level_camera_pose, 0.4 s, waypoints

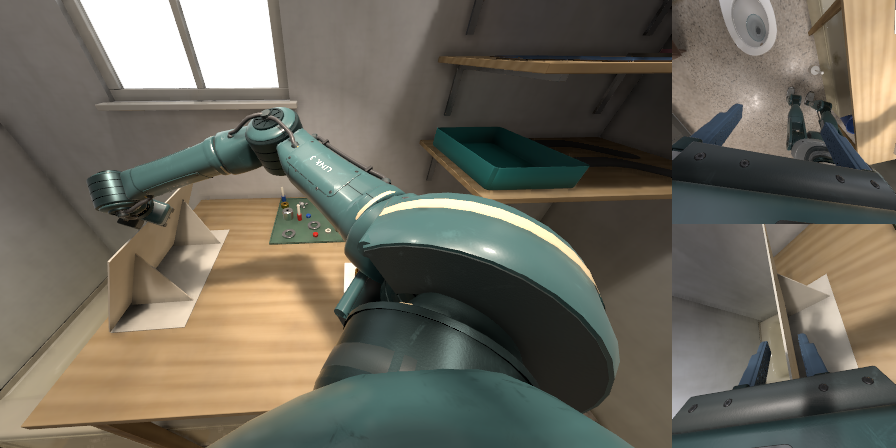R -470 334 465, -43 67 61, 87 49 7, 40. L -380 141 -194, 0 100 0, 49 0 87, 110. Base. Head -61 38. Camera 1419, 0 61 79, 100 0 0
R383584366457567561587549507040 L405535201500600500549500587110 B500500500 E500500

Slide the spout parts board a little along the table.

R386576362457567561587549507040
